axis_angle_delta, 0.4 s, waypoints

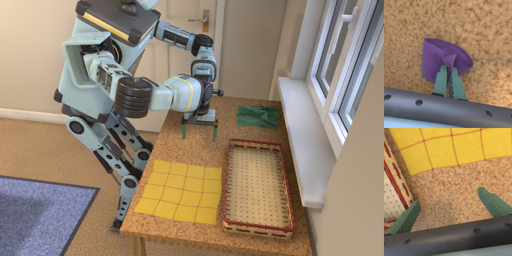R 440 -258 864, 1 0 -100, -100 -2 -1, 110. L 424 22 805, 2 34 -94, -4 -94 -34, 7. Base. Camera 538 -1200 1561, -11 82 -57, 99 15 2

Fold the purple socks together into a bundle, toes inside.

right position: 0.0 0.0 -0.1; rotation: 0.09 0.08 0.99 0.9
left position: -0.1 -1.0 -0.5; rotation: -0.98 0.06 -0.21 0.5; gripper: 2.4
base: 0.0 0.0 0.0
